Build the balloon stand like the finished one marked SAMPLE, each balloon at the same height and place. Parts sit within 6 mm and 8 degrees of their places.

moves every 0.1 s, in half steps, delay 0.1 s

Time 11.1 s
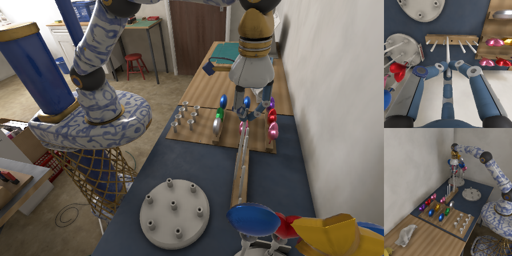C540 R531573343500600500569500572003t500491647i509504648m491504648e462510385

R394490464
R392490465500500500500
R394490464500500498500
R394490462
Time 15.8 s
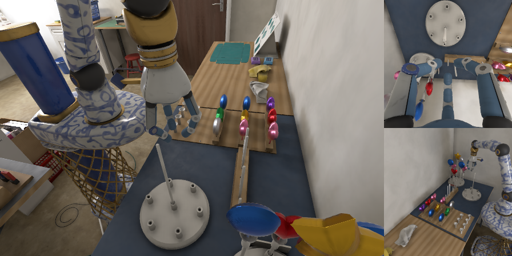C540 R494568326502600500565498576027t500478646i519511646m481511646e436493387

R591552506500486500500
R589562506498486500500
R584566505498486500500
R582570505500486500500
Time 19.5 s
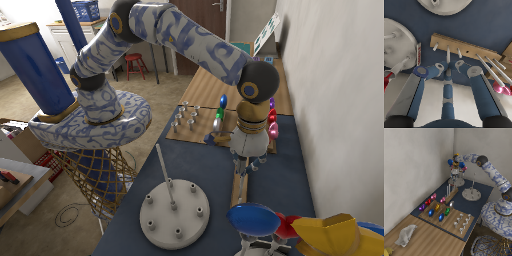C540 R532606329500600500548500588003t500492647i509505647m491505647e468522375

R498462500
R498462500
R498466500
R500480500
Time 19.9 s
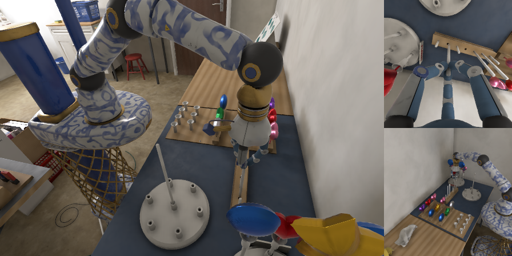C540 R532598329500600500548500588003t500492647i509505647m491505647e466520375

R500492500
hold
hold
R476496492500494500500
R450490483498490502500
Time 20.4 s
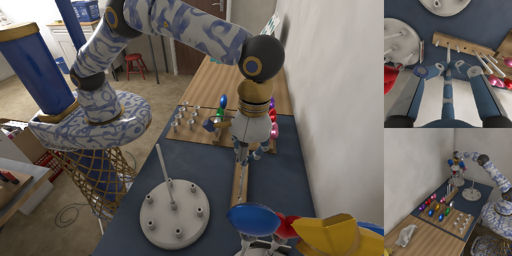C540 R532596329500600500548500588003t500492647i509505647m491505647e466519375

R426486475498484502500
R416486473498478502500
R407486470499474504500
R409488472499476504500
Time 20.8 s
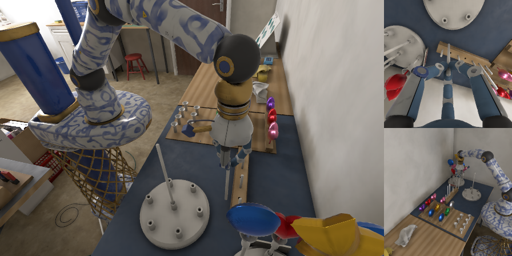C540 R519594324499600499538501593003t500492647i509505647m491505647e458511375

R427490477499482504500
R444494482499488504500e477480506
R470496489498494502500
R489498496
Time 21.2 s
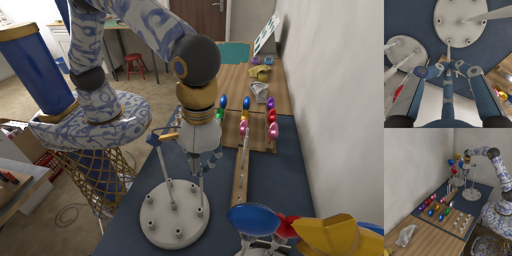C540 R504592320498600498525503597003t500492647i509505647m491505647e449504376

hold
hold
R500516502502500498500
R499530504503500495500
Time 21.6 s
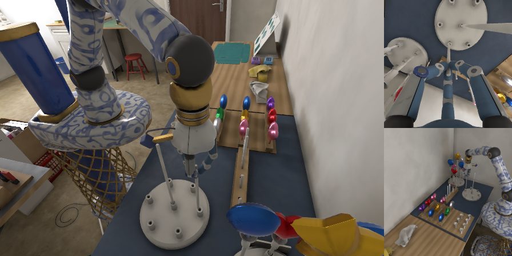C540 R501592319497600497524503597003t500492647i509505647m491505647e449503376

R498530502
R498524500500500498500
R500524500
R500526500
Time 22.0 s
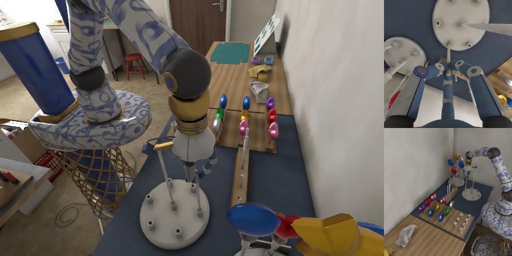C540 R501597319499600499524501597003t500492647i509505647m491505647e449504375

R500526500
R500524500
R500514500
hold
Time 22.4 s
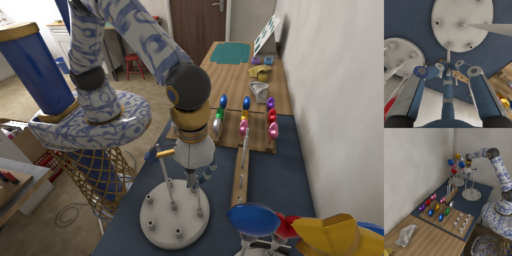C540 R501603319499600498524502597003t500492647i509505647m491505647e450505374

hold
R498500500t500500499i499499500m501499500
Rt500500499i499500500m501500500
R500500500t500499500i500500499m500500499
R500496500i500501499m500501499
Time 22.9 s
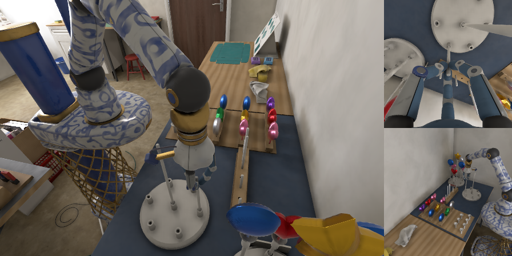C540 R501604319499600498524502597004t500491647i509505648m491505648e450505374

R500478500t500499500i501501499m499501499
R500456502t500498500i502501500m498501500
R505440507500502500500t500494500i504503500m496503500
R517436515500504500500t500489500i508505500m492505500
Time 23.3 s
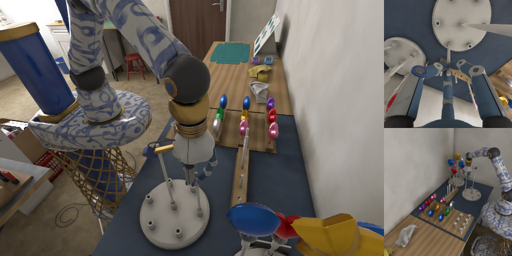C540 R501598319500600498524502597009t500489647i511506647m489506647e449504375

R539444538502508500500
R562458560502512500500
R576480574502514500500
R581502579502514500500
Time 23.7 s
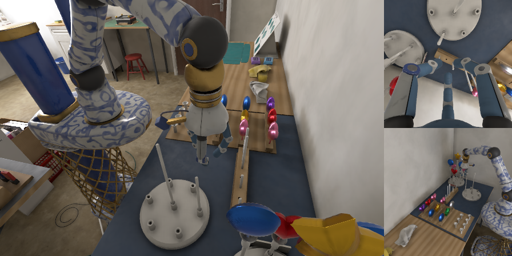C540 R511587328500600499530501595026t500479647i518511647m482511647e449502379

R581518579502516500500
R581524579502516500500
R581530579502516498500
R576530574502514498500
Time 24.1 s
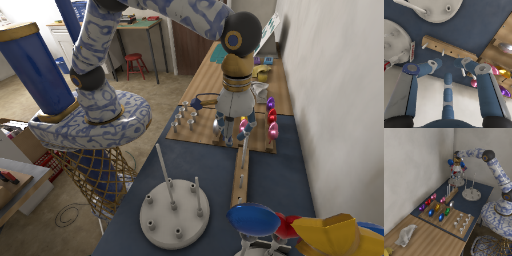C540 R526590343499600500540501592027t500478647i519511647m481511647e458506384

R566526563500510498500
R551522548500508500500
R529512527
hold
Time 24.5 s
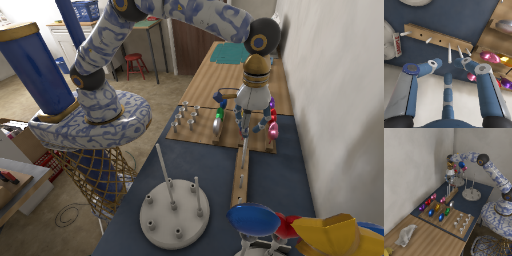C540 R540596358499600500548501588027t500478647i519511647m481511647e467513389

hold
hold
hold
hold
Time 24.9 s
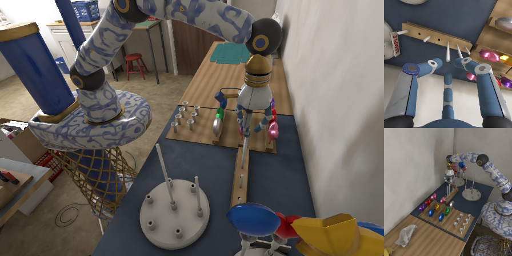C540 R541596358500600500548500588027t500478647i519511647m481511647e468514389

hold
R500500500
R500508500
R500522500
R498534498e507508505
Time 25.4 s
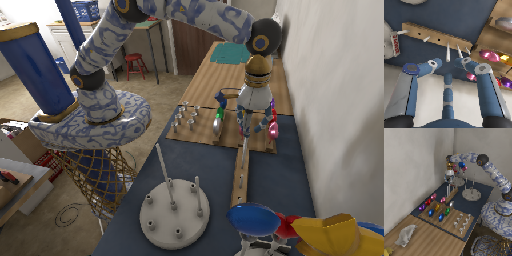C540 R541597358500600500548500588027t500478647i519511647m481511647e468514389

R498538498
R498536500
R500534498
R498526498
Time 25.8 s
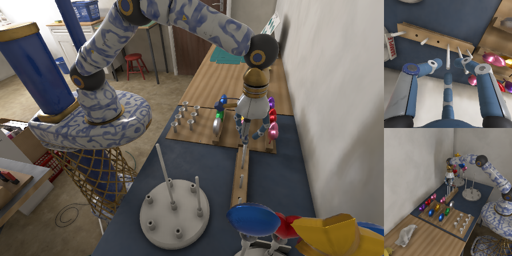C540 R540604358500600500548500588027t500478647i519511647m481511647e470516389

hold
hold
R500498500
hold
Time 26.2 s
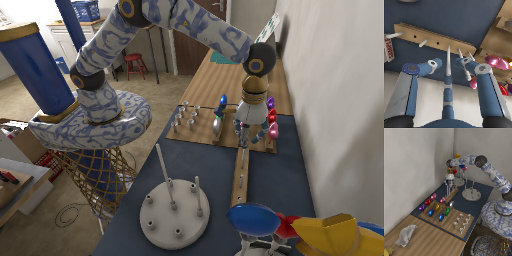C540 R540608358500600500548500588027t500478647i519511647m481511647e470517389

Rt500514499i490495500m509495500
hold
Ri490494499m510494499
Rt500504500i494496499m507496499
Ri496497499
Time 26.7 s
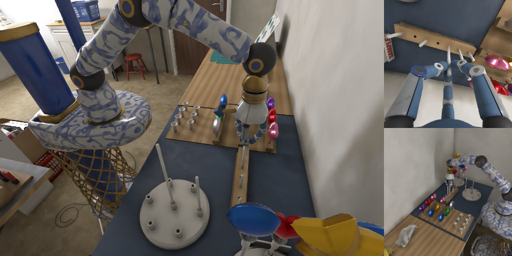C540 R540608357500600500548500588007t500491646i510506647m489507647e470517389

Ri494496498m507496498
Rt500502500i491495497m510495497
Rt500503499i489495496m512494495
Rt500505498i487495494m514494493
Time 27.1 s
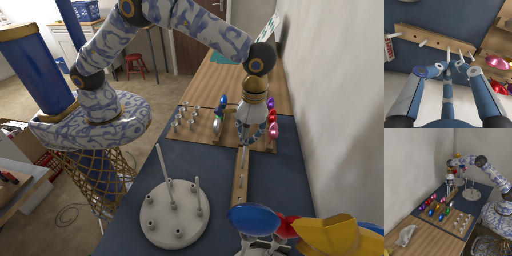C540 R540608357500600500548500588004t500490648i509504648m491504648e470517389

Rt500506497i486496492m515495491
Rt500507495i486497492m515496491
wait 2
R500486500
R500470500
R500462500
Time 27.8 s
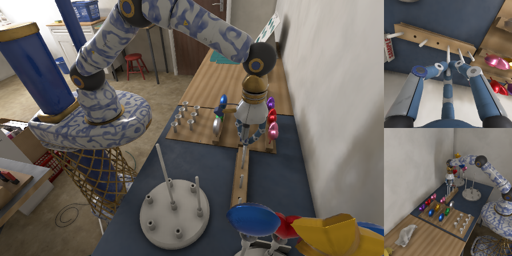C540 R540607358500600500548500588003t500491646i508505648m492505648e470517389

R498462500
R498462500
R500466500
R500480500
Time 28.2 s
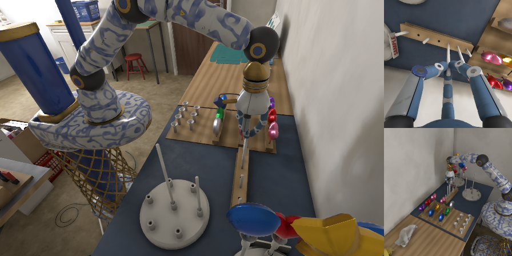C540 R540599358500600500548500588003t500491646i508505648m492505648e468514390

hold
hold
hold
R477484486
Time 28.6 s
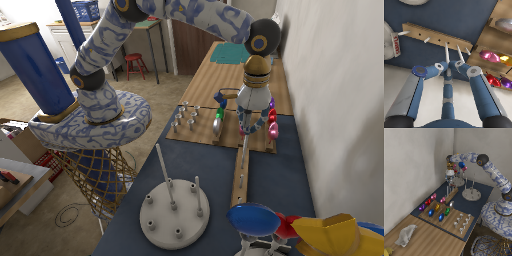C540 R540596357500600500548500588003t500491646i508505648m492505648e468514390

R454466472
R434450459502500498500
R424446453
R420446450
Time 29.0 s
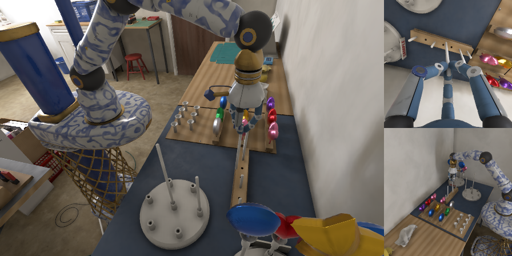C540 R532590352501600500548500588003t500491646i508505648m492505648e461507389

R419448448502500502500
R419452444
R418458442502500500500
R418464440
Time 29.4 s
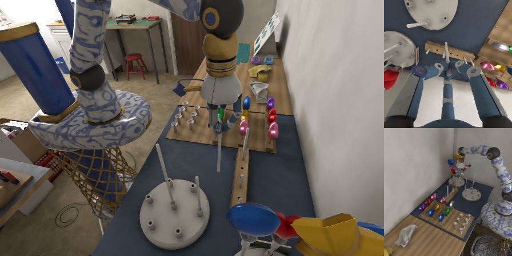C540 R515579341501600501548498588003t500491646i508505648m492505648e449499386

R418468438502500500500
R419470433
R418474431
R416488432502500500500
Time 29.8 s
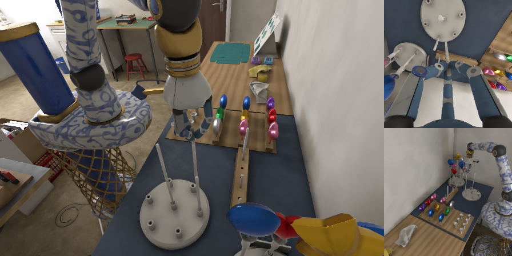C540 R500573330502600503548496588003t500491646i508505648m492505648e440495384

R417504436
R419532448
R424556461500500500500
R430574474
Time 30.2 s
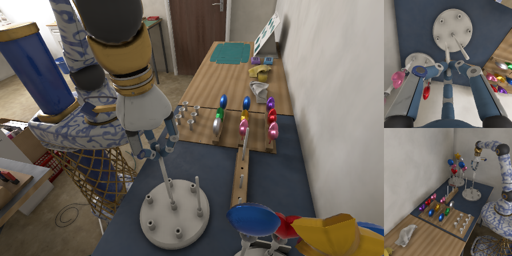C540 R481573315503600504548495588003t500491646i508505648m492505648e435495379

R438582483502500500500
R452574490
R465558496
R480532500
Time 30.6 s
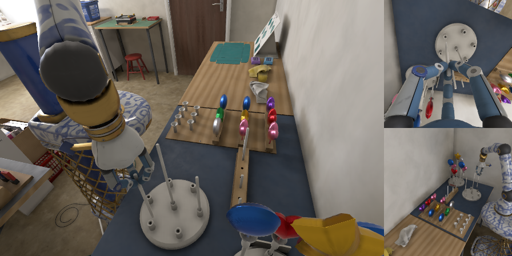C540 R469588311504600506548493588003t500491646i508505648m492505648e432496375

R494510499
R500500500e507500505
hold
hold
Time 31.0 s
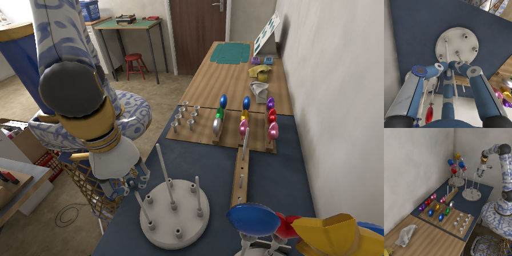C540 R465594310504600505548494588003t500491646i508505648m492505648e432496375

R500510500
R500520498
R500524498
R500520500
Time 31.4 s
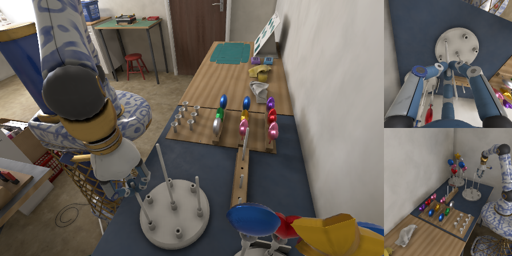C540 R465596310503600505548494588003t500491646i508505648m492505648e433497374

R500520500
R500522500
R500524498
R500522498
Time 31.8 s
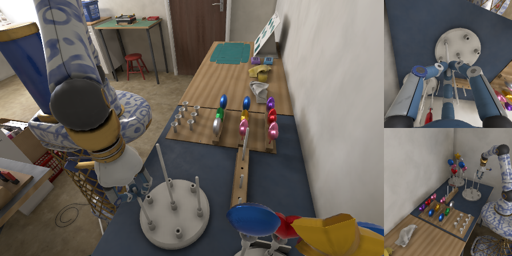C540 R465600310503600505548494588003t500491646i508505648m492505648e434498373

R500514498
R500504500
hold
hold
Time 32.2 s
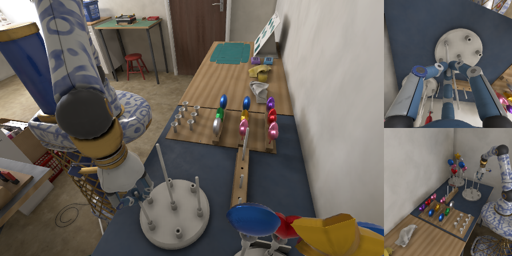C540 R465604310503600505548494588003t500491646i508505648m492505648e435499371

R500500500t500501500i499499499m501499499
Rt500501500i499500500m501500500
Rt500499500i500501500m500500499
R500496500i500501500m500501500
R500478500t500498499i501501499m499501499
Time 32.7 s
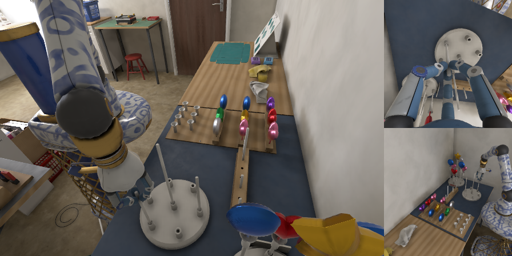C540 R465603310503600505548494588005t500491647i510505648m490505648e435499371

R500456500t500497500i502501500m499501500
R506442499t500494500i506503499m495503499
R514434499500502500500t500489500i509505499m491505499
R536424496500504500500t500492500i507504499m493504499
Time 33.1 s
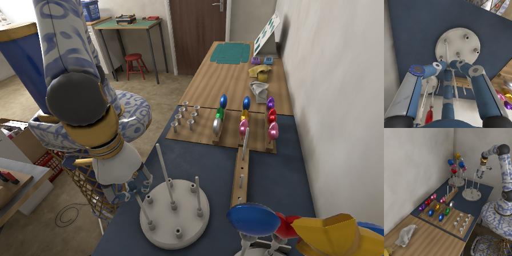C540 R465597310503600505548494588009t500488646i511506648m489506648e433497374

R556418494500504502500
R575422499500506502500
R587434507498508500500
R592454524498508500500
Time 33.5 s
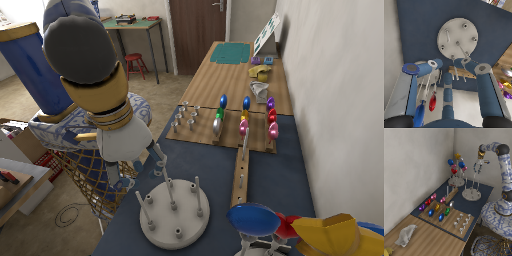C540 R474581309503600505550495586026t500479646i518510647m482510647e435497375

R595472542500508500500
R592492557500508500500
R587506567498508500500
R583516574498508500500
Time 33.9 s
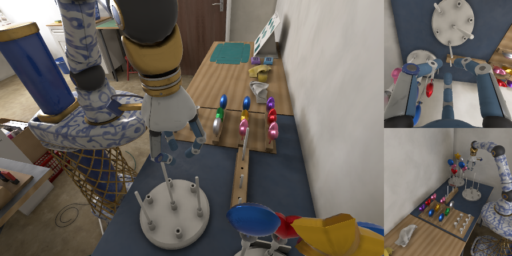C540 R496573317502600503556496583026t500479646i519511647m482510647e443499378

R581522575500508500500
R579526575500508500500
R575530576500508500500
R573534576498508500500e542518531
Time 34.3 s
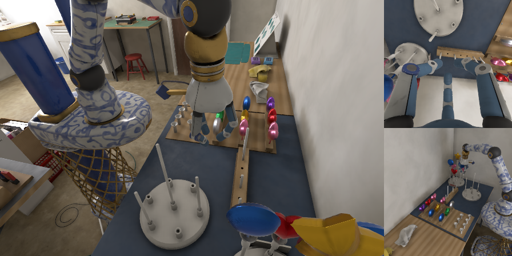C540 R513577332501600502561498579026t500479646i519511647m482510647e450501383

R570540575498508500500e544522531
R570544575500508500500e543524527
R568546573500506500500
R567546575500506500500
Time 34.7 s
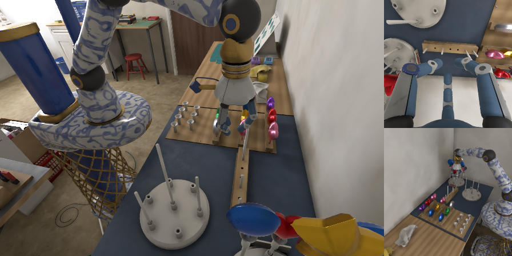C540 R528585349500600501566499576026t500479646i519511647m481510647e458505389

R565544576498506500500
R555536565
R541526549500504498500
R523514526
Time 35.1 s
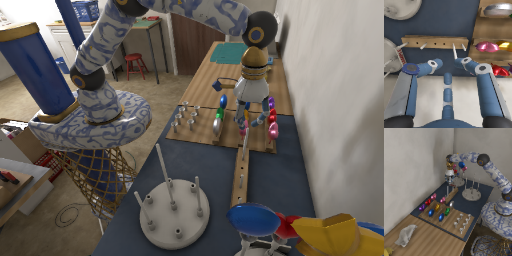C540 R541594364499600500568501573026t500479646i519511647m481510647e467512394

R508504511
hold
hold
hold
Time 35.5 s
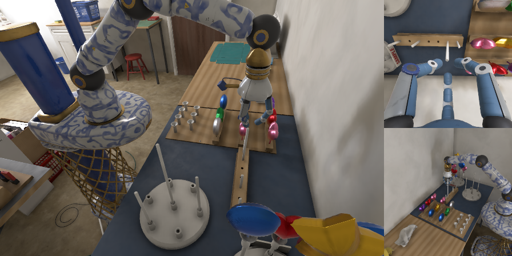C540 R544596368500600500569500572026t500479646i519511647m481510647e469513396

hold
R498514498
R498528498
R498538498
R498538498
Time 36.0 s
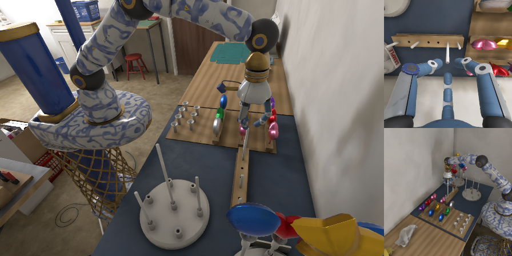C540 R543599367500600500569500572026t500479646i519511647m481510647e470514396

R498536498
R498530498
R498518500
hold
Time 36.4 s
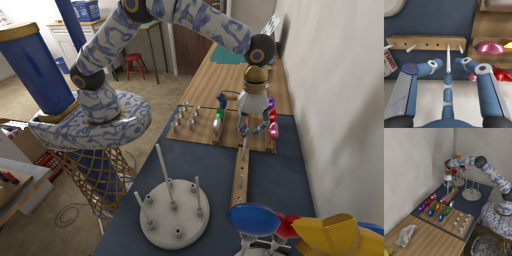C540 R543607367500600500569500572026t500479646i519511647m481510647e471516395

hold
R500500500
Rt500509500i491495500m508495500
Rt500513500i491495501m509495501
Ri490495500m509495500
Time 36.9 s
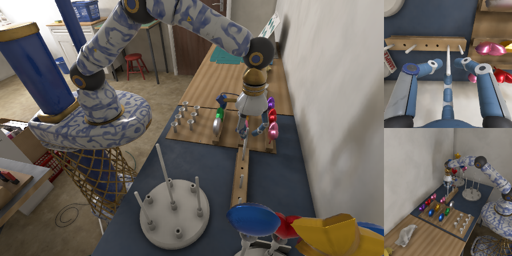C540 R543608367500600500569500572024t500481646i518510647m482510647e471516395

Rt500506500i493496499m507496499
hold
Rt500502500i495497498m506497498
Ri492496497m508496498
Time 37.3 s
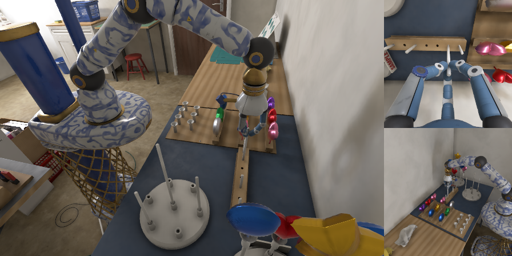C540 R543608367500600500569500572005t500491647i510505648m490505647e471516395

Rt500504499i490495495m511495496
Ri488495494m513495495
Rt500506497i486495493m514495493
Rt500506496i484495491m515495491
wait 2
